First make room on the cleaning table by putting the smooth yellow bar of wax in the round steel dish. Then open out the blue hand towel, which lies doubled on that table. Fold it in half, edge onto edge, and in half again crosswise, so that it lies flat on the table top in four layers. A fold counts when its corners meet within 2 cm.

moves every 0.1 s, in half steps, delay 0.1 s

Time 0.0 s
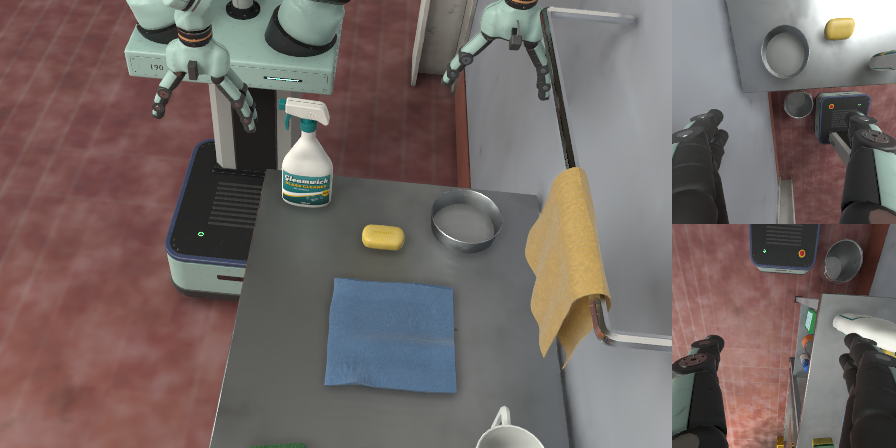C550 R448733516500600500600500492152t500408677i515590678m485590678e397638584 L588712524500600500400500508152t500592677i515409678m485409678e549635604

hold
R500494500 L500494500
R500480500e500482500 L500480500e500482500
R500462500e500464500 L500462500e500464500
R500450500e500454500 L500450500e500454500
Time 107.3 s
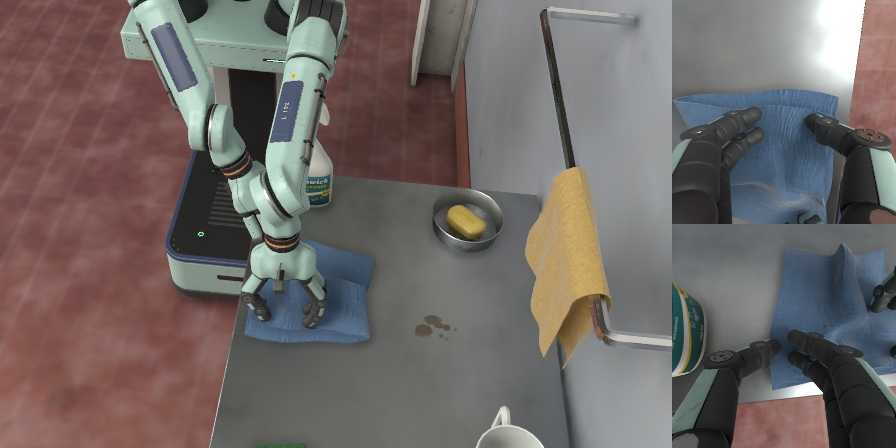C550 R489779480548586482481490402008t500485677i515514678m485516679e416664551 L491780434505599483400504497055t500539676i515462678m485462678e500691531

Rm500493499
Rm500493499
Rm500493499 L502502496t500501501
hold
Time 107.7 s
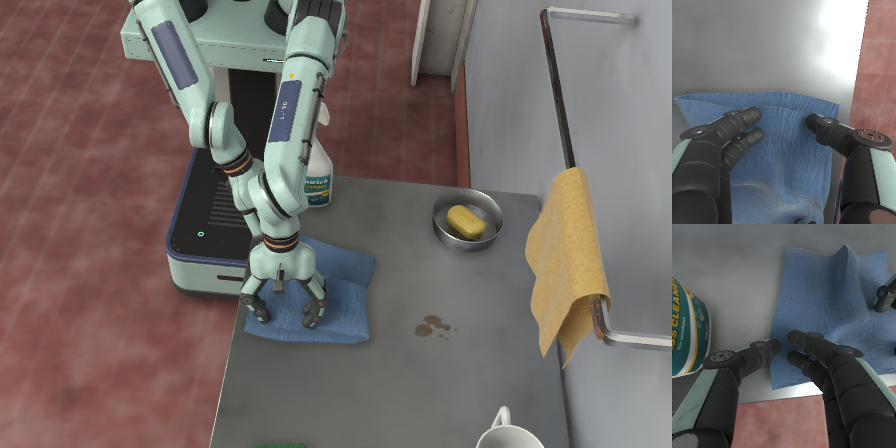C550 R489779481548586482480490402007t500485677i515514678m485515679e416664551 L491779433505598482400505496056t500540676i515462678m485461678e500690531

Rm500493498
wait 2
R501498507 L501492498
R501478507m500493499 L501480498
R513470499m500494499 L507474503502504501500
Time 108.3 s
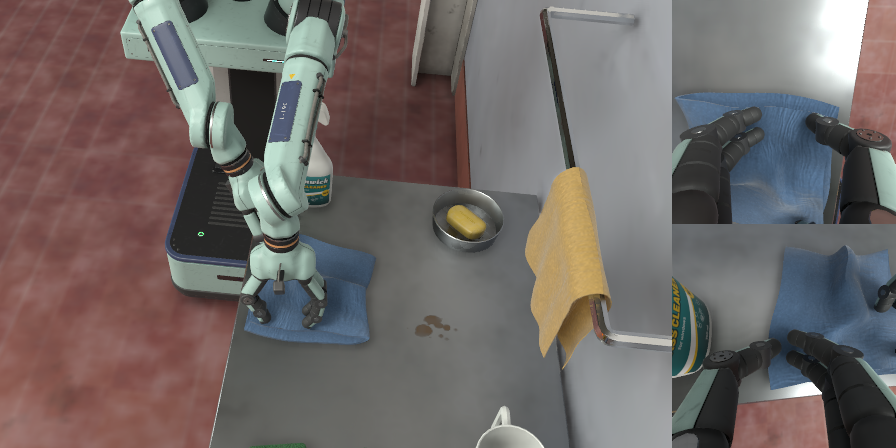C550 R489778482548586483481491402005t500485677i515514678m485512678e416663552 L492778433505598483400505496056t500541677i515462678m485461678e500689531

R529470488501500498500m500499500 L514476508504510502500
R544484480500500496500m500504501 L520490509506514501500t500499500
R550496474500502496500m500505501 L522506509506514501500
R541512481 L515518506504510502500
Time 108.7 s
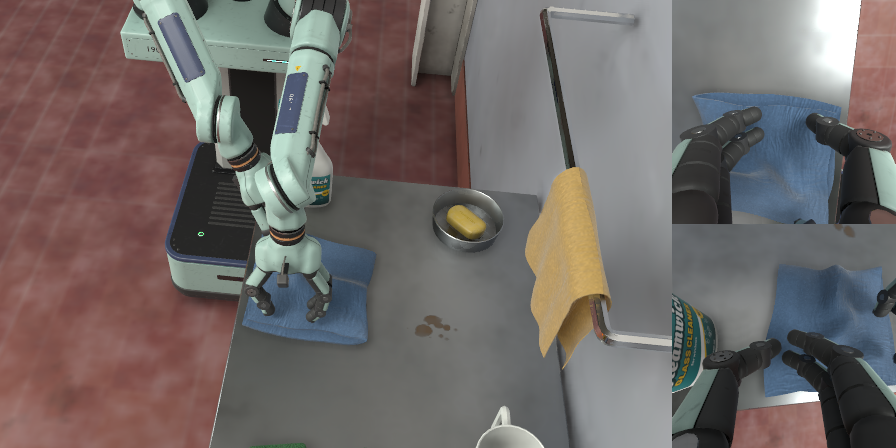C550 R495773479549585483480492402004t500485677i515514678m485510678e421666552 L495775434504599485400504504056t500540677i515462678m485461678e503688531

R524522491499500497500 L507518505
R508530497m500501500 L502520501
R501530498m500501500 L498520499
R500520500 L500514500
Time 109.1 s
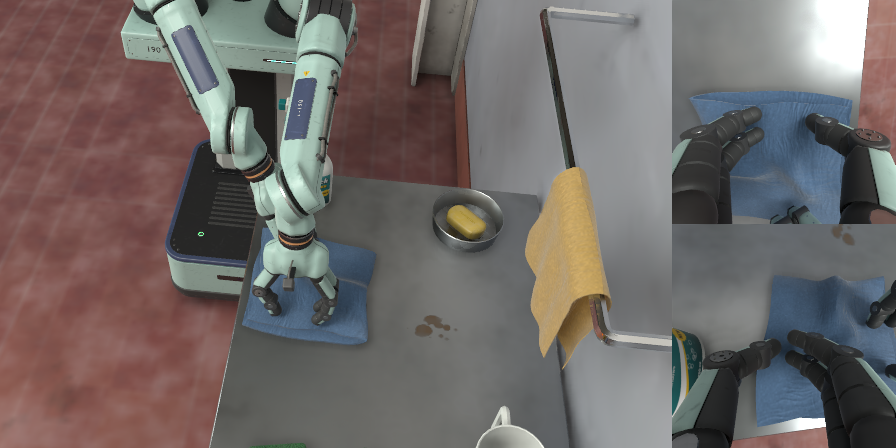C550 R500778477550585483480492402006t500485677i515514678m485513678e423671550 L496779435502599486400503507056t500540677i515462678m485461678e504690531

hold
R499508502
Rm500502501 L500506500m500501500
R499508502m500503502 Lt500501499
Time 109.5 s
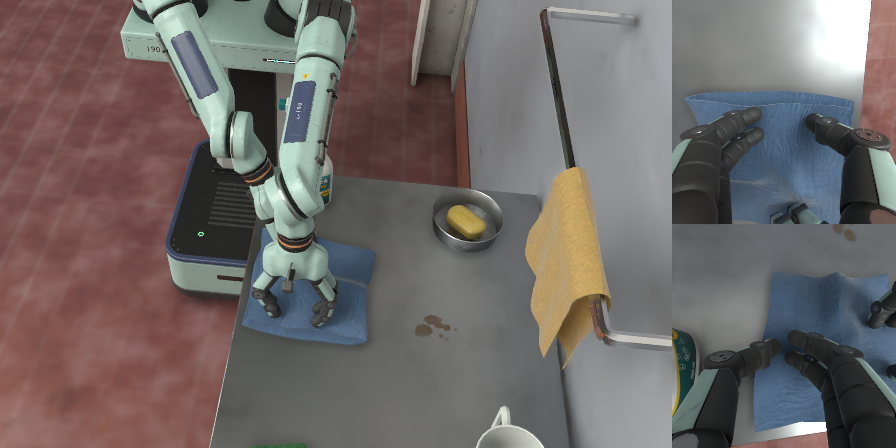C550 R500779476551584482480492402005t500485677i515514678m485512677e423671550 L496780435502599486400503507056t500540677i515462678m485461678e504690531

R498508504 L501504498
R499508506m500504502 L500504496498502499500
R500508511 L499504491496502498500
R501508513 L498504488494502498500
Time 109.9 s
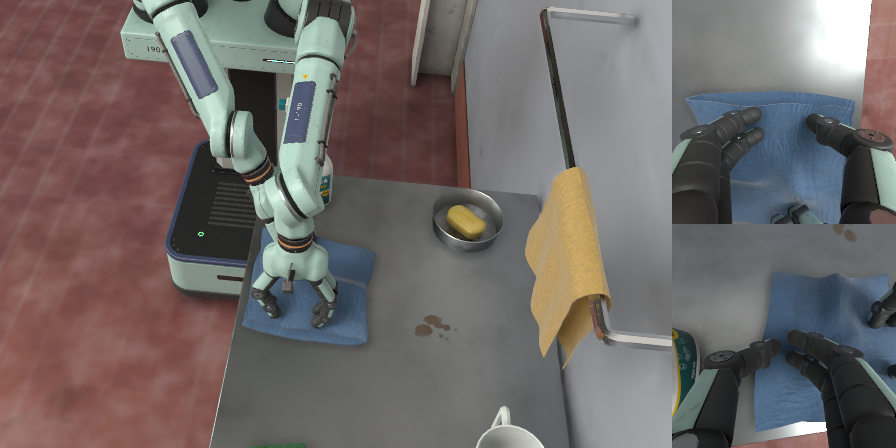C550 R500779477551584482480491402006t500485677i515514678m485514678e423671550 L496780435503599485400504507056t500540676i515462678m485462678e504690531

R501508513m500502502 L498504488494502499500
R501508513 L498504488t500500501
R501510513m500498500 L498504488496500500500
Rm500496499 Lm500499500
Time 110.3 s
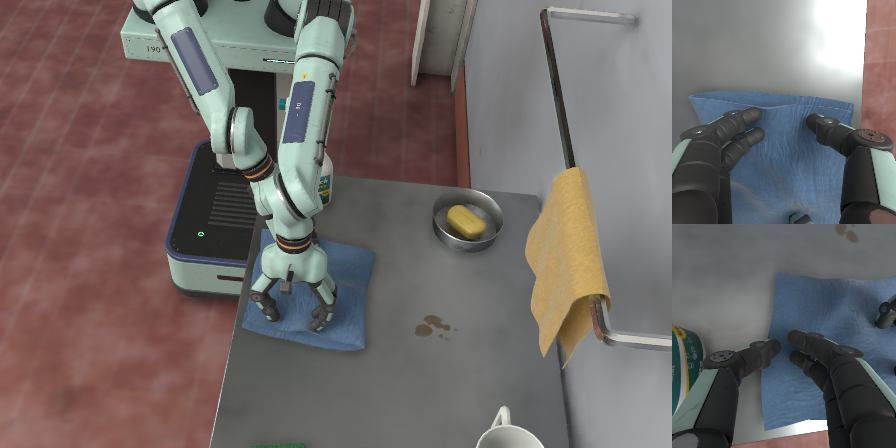C550 R500779479551584482480491402009t500485677i515514678m485519680e423669551 L496780433503598482400504508056t500540676i515462678m485462678e504690531

Rm500493498 L500504496
R501510507m500492498
Rm500491497
Rt500499500i500501500m500491497 L501502498t500501500i500499500m500498500
R498502506t500495500i500505500m500494497 L501478498t500505500i500496500m500494500
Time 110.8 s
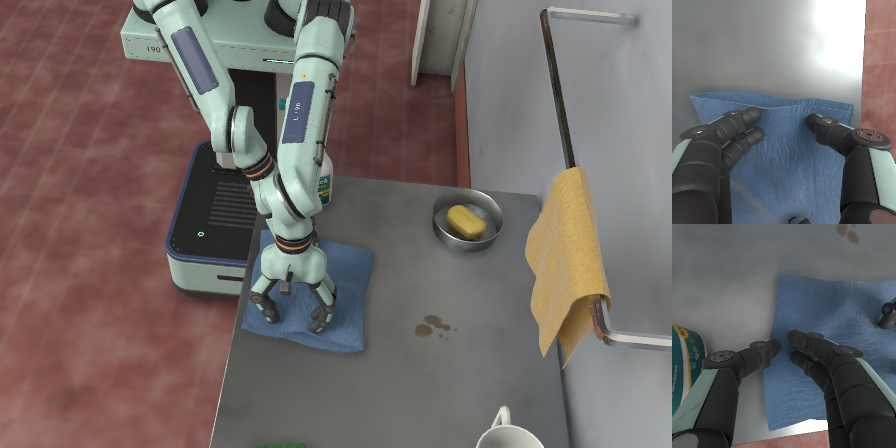C550 R500779479550584481480491402009t500485677i515514678m485519680e423669551 L495779432503598481400504508055t500540677i515462678m485462678e504690531

R494490504t500492500i500508500m500498497 L503448499500502500500t500510500i500492500m500490500
R491476501t500490500i500510500m500505498 L516432503500514500500t500513500i500489500m500487500
R486462496t500489500i500511500m500513499 L534438508501528498500t500512500i500488500m500489500
R481458494t500489500i500512500m500515501 L547458512501536498500t500510500i500488500m500490500
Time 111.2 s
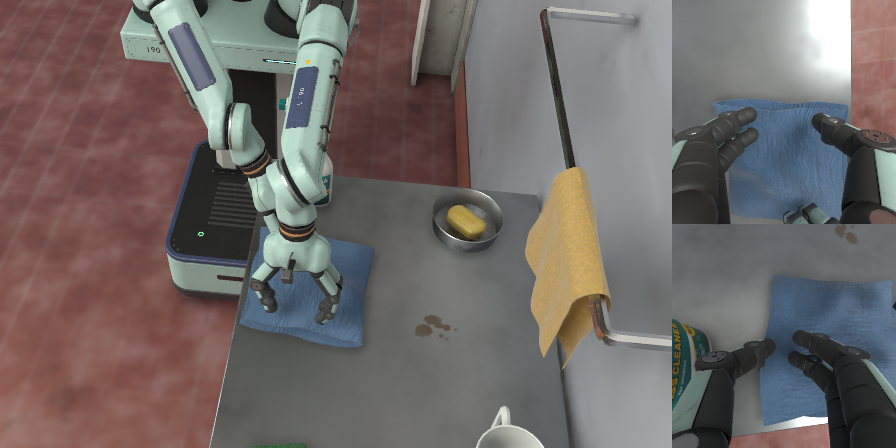C550 R498774479551584482480492402025t500474677i515523678m485520677e421666552 L499768433501598481402505518079t500552677i515451678m485450678e507682533

R474462495501500503500t500488500i500512500m500515501 L549476512503538499500t500510500i500488500m500490500
R466468494t500488500i500512500m500514501 L544486514502538501500t500510500i500488500m500489500
R459476493502502505500t500488500i500512500m500513501 L539490515502540501500t500511500i500488500m500489500
R451482492504502506500t500489500i500512500m500512501 L533490514500540500500t500509500i500491500m500491500
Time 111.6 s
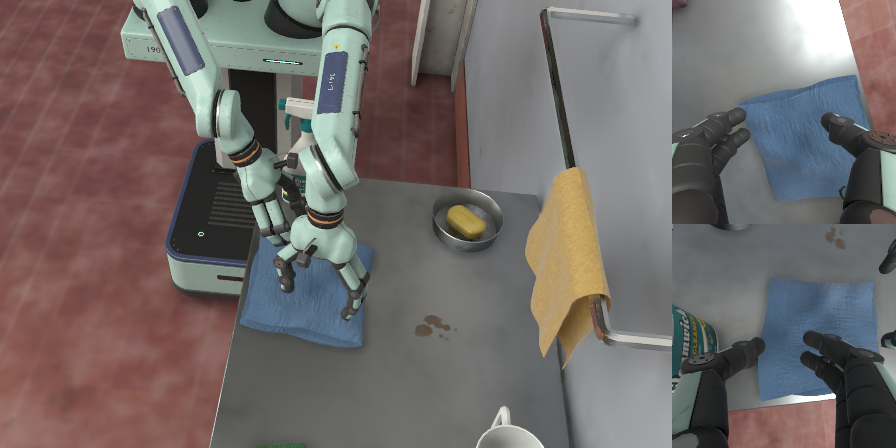C550 R491768478549586483479492402055t500460677i515538678m485538678e418661554 L508764435497598482411505545105t500564677i515437678m485437678e516677535

R450486494504500506500t500489500i500512500m500512500 L527494514503540499500
R449486491502500505500t500489500i500512500m500512500 L522494514503538499500
R449488491502500505500t500488500i500512500m500512500 L518496514503538499500
R454488491503500508500t500488500i500512500m500512500 L518496514501540498500
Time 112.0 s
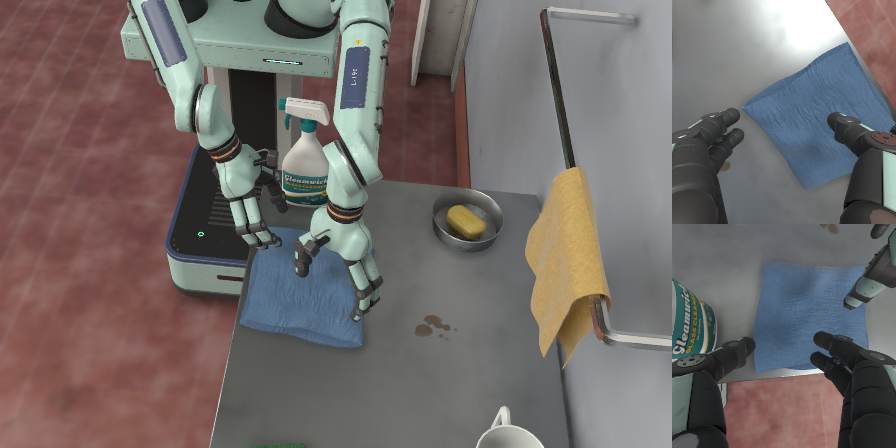C550 R481765476545588484480493402083t500447677i515552678m485552678e414658554 L513763438493599485427505568115t500570677i515432678m485432678e522676536

R459488489503502508500t500488500i500512500m500512500 L516496513501540498500
R469488487505502509500t500489500i500512500m500512500 L512496514502540501500
R477488483505500509500t500491500i500510500m500510500 L511498516502538501500
R488490482504500511500 L509498515503538499500
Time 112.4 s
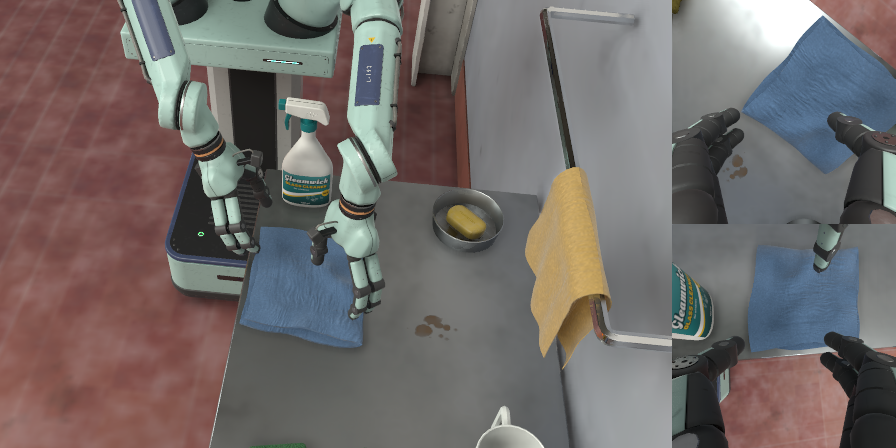C550 R474762474540591487479495402111t500433677i515566678m485566678e414658555 L515762441489599488449505586115t500570677i515432678m485432678e526675537

R494490482504502511500 L509498515503540499500
R502492486503502508500 L507498514503540499500
R503494488503500508500 L507498514503538499500
R505494489501500507500 L504498515501538498500
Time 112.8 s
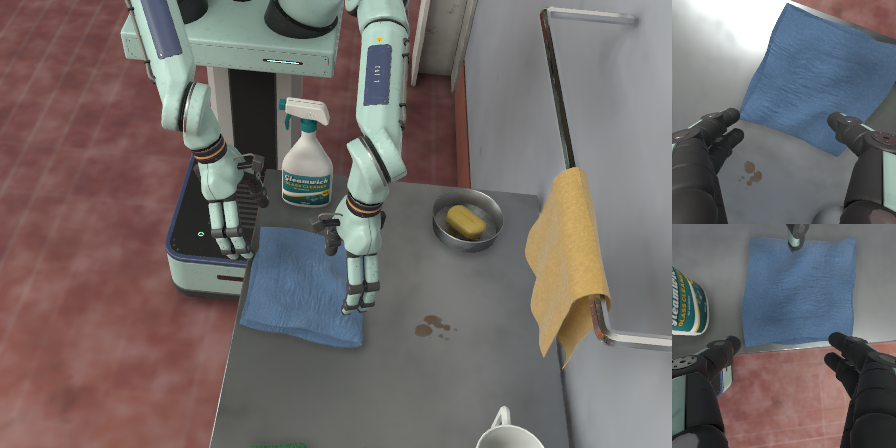C550 R473761470534593489479496402116t500431677i515569678m485568678e419661554 L517762444487599493476504597115t500570677i515432678m485432678e528676537

R505496489502500505500 L504498515500540500500
R507496490502502505500 L506498516502540501500
R506496487502502505500 L507498514503538499500
R506496487502500505500 L505498513503536499500
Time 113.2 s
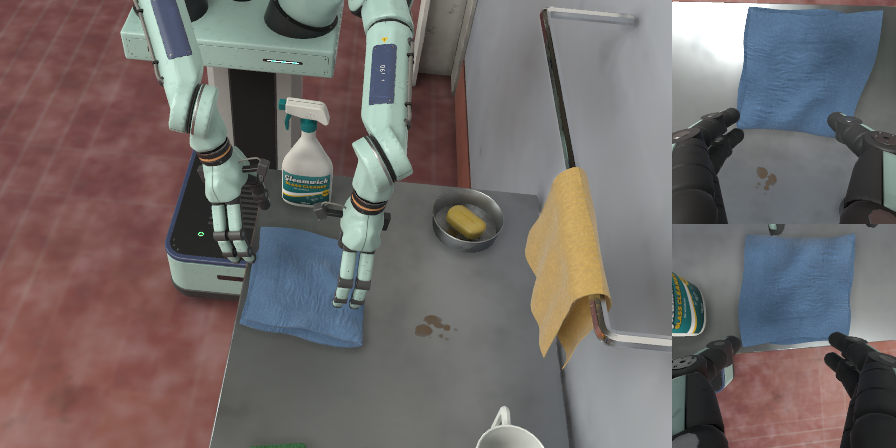C550 R474760468530595490478497402116t500431677i515569678m485568678e422664553 L518762448486599497504503600115t500570677i515432678m485432678e529677537

R503494488502500505500 L503498512503532499500
R501496492502500505500 L501500507502522501500
L500500504500510500500
hold
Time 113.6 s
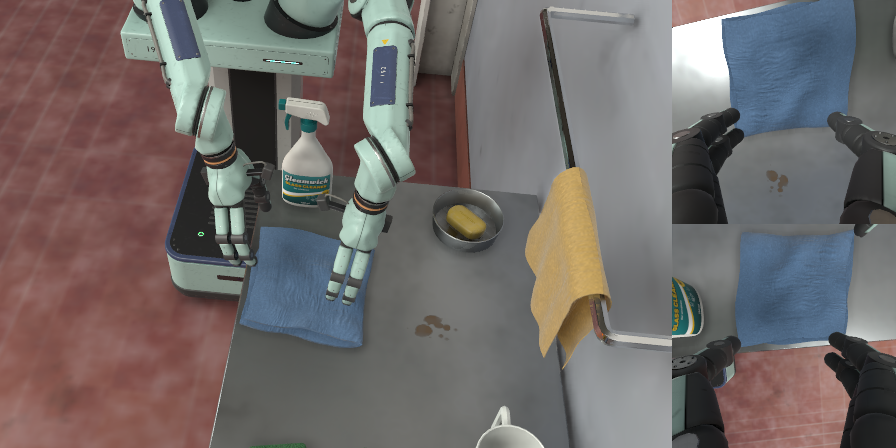C550 R475759466527596492478498402116t500431677i515569678m485569678e425668552 L519761449486599500521503598115t500570677i515432678m485432678e530678537

hold
hold
L500528504500494500500
L499554508500490500500e519510502
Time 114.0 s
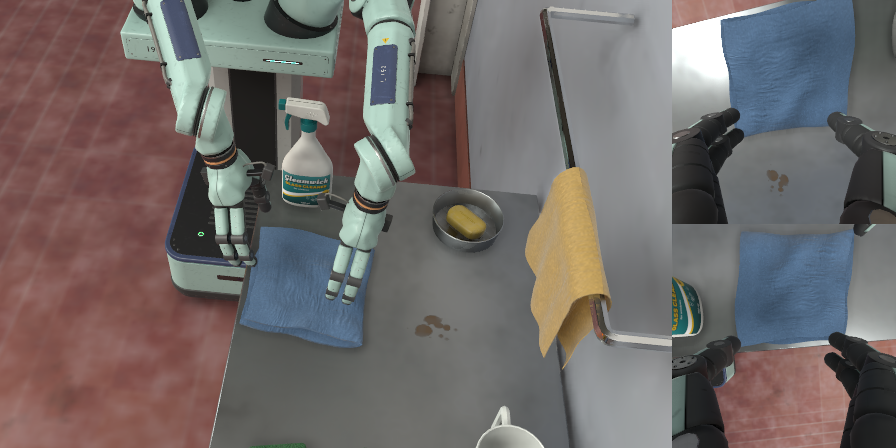C550 R475759466527596491478497402116t500431677i515569678m485569678e425668552 L519763450486599500519503598115t500570677i515432678m485432678e530677537

L500570511502488501500
L501568509502488501500
L499556506
L500540504
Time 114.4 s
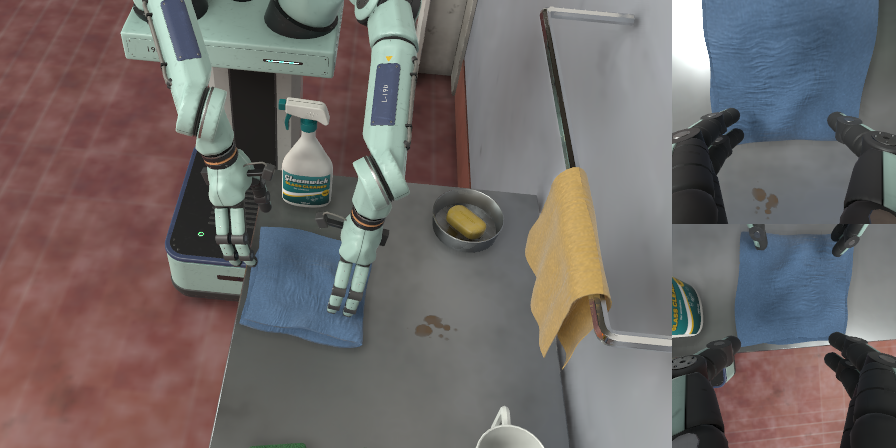C550 R475759466527596491478497402116t500431677i515569678m485569678e425668552 L519777451486599500512502599115t500570677i515432678m485432678e533682536

L501524509
L502514516
L501504524
L501504529
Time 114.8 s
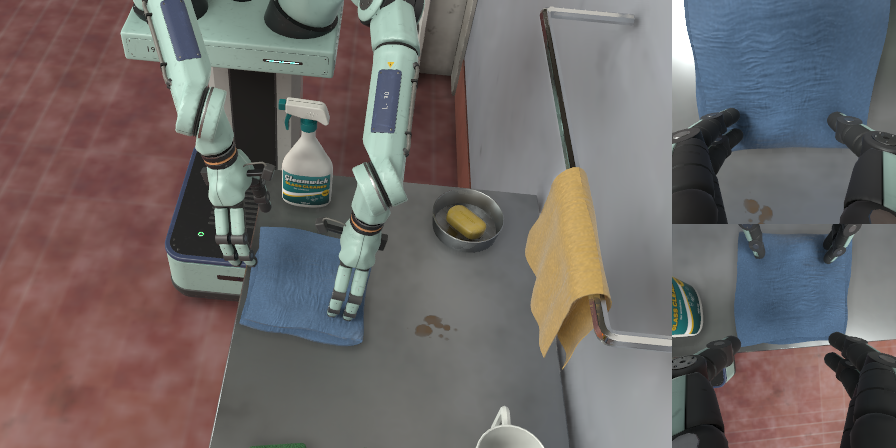C550 R475759466527596491478497402116t500431677i515569678m485569678e425668552 L519780454486599500512502599116t500570677i515432678m485430678e535680537

L503504529
L503504528
L503502519
hold
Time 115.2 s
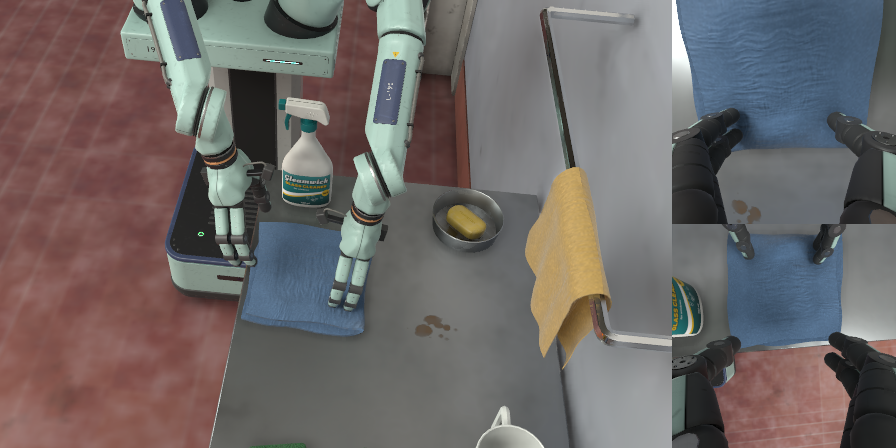C550 R475759466527596491478497402116t500431677i515569678m485569678e425668552 L520780459486599500512502599116t500569677i515432678m485430678e538675540

L499504502m500502501
hold
Lt500501499m500503500
R510512498500496500500 Lm500503500
R527534494498490499500
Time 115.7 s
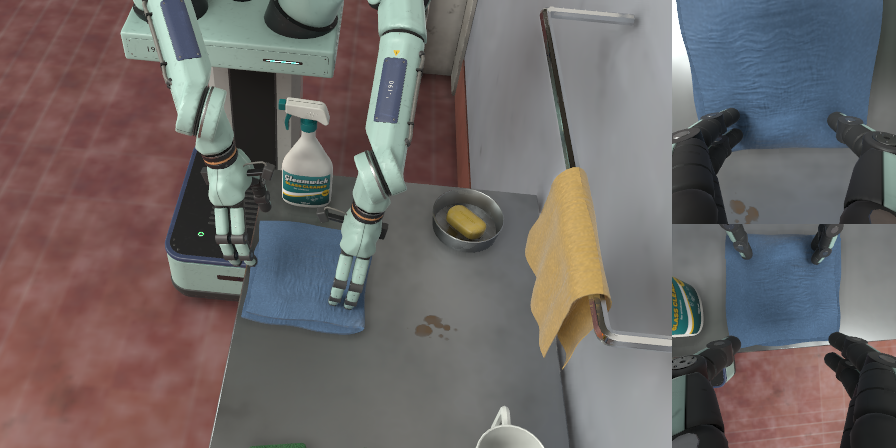C550 R475760466527596492479497402116t500431677i515569678m485569678e425669552 L519780459486599500512502599116t500570676i515432678m485431678e538675540

R542554490498486499500 Lt500501500
R549564488498482499500
R542564490498484499500
R527556494
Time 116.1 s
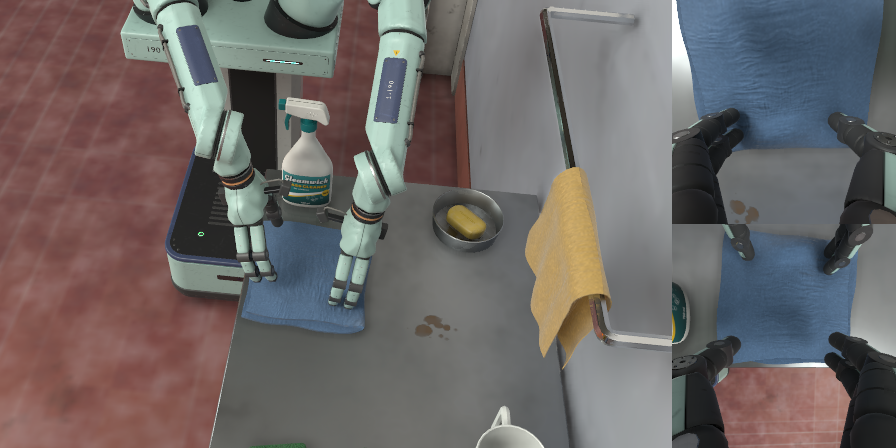C550 R484772464528596494491497400116t500431677i515569678m485569678e430684548 L519780459486599500512502599116t500570676i515432678m485432678e538675540

R512544497498496499500 L499504502
R504536500 Lt500500501
R501526498
R498514499
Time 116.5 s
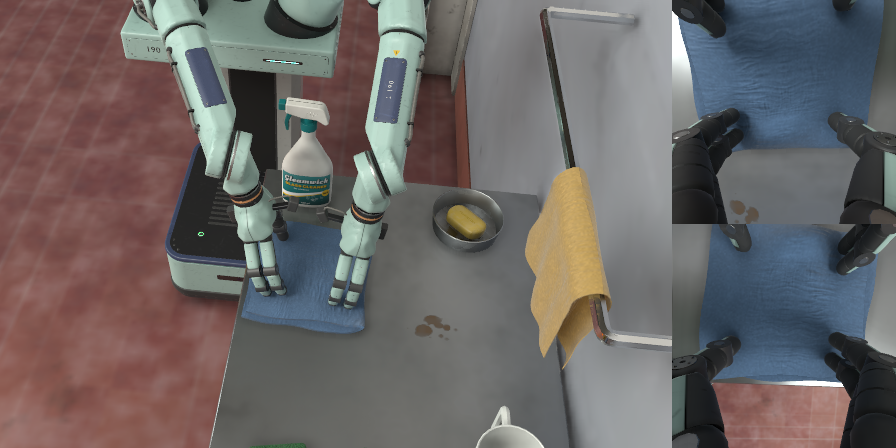C550 R486780464529596494492496400116t500430677i515569678m485569678e431690547 L519780459486599500512502599116t500570677i515432678m485432678e538675540

hold
L500506500
Rt500500499 Lm500502501
R500506500t500503500i500499500m500499500 Lt500499500i500501500m500503501
Rt500506500i500496500m500496500 Lt500495500i500504500m500506500
Lm500505500
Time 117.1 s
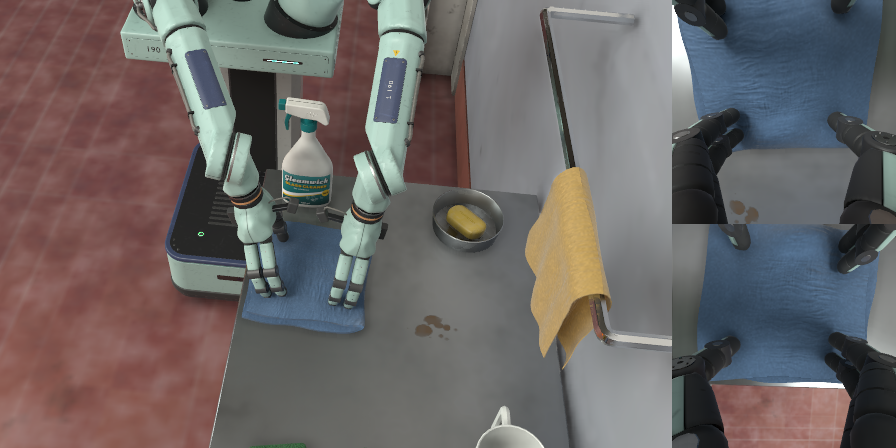C550 R486780464529596494492496400115t500431676i515568678m485569678e431690547 L519780459486599500512502599114t500570677i515433678m485432678e538675540

Ri500496500m500495500 Li500504500
Ri500496500m500495500 Lt500496500i500504500m500506500
R500508500i500496500m500494500 Li500504500
Ri500496500m500494500 Li500504500
Rt500504500i500496500m500494501 Lt500496500i500505500m500506501
R498506499i500496500m500493501 L500506500t500496500m500506501
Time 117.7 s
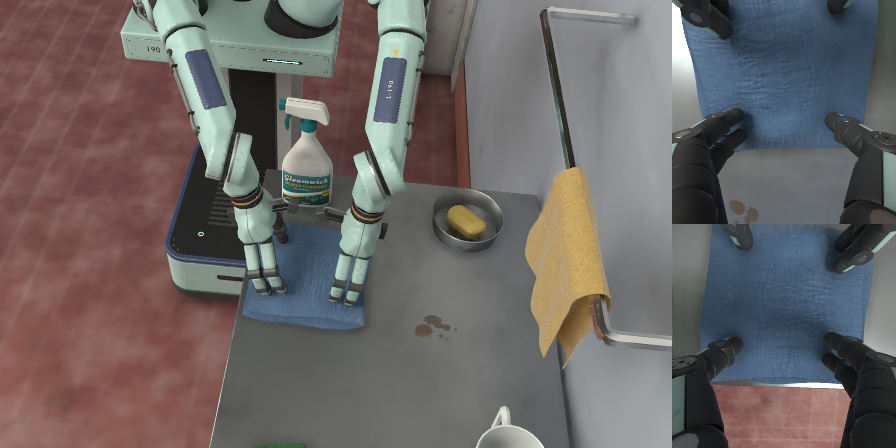C550 R486780464529596494492496400106t500434676i515561678m485564677e431690547 L519780460486599500512502599105t500566676i515439678m485437678e538675540

Rt500505500i500496500 Lt500495500i500505500
Ri500495500 Lt500495500i500505500m500505500
R500508500t500504500i500495500m500495500 Li500505500m500505500
Rt500504500i500495500m500495500 Lt500496500i500505500m500505500
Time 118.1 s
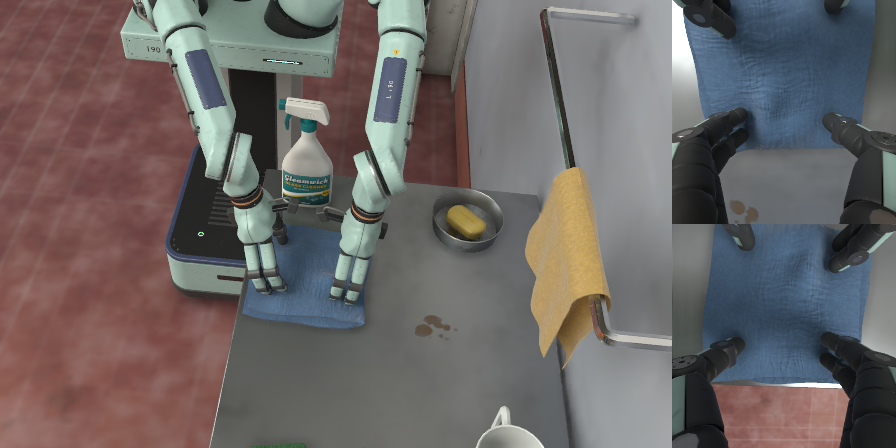C550 R486780464529596494492496400099t500437676i515556678m485561678e431690547 L519780460486599500512502599097t500562676i515445678m485440678e538675540

R499508502t500505500i500495500m500495500 Lt500495501i500505500m500506501
Rt500505501i500495500m500494501 Li500505500
Rt500505501i500495500 Lt500495500i500505500m500506500
Rt500505501i500495500 Lt500496500i500505500
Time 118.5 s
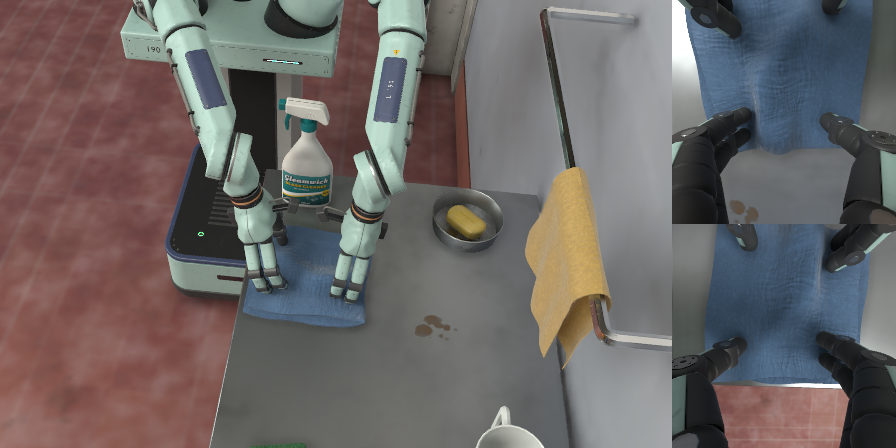C550 R486780464529596493492496400093t500440676i515551678m485559678e431690547 L519780460486599500512502599090t500559677i515449678m485443678e538675540

Ri500495500m500495500 Lt500496500i500505500m500505500
Rt500505500i500495500 Lt500495500i500505500m500506500
Ri500495500m500495500 Lt500495500i500505500
Rt500504500i500495500m500495500 Lt500495500i500505500
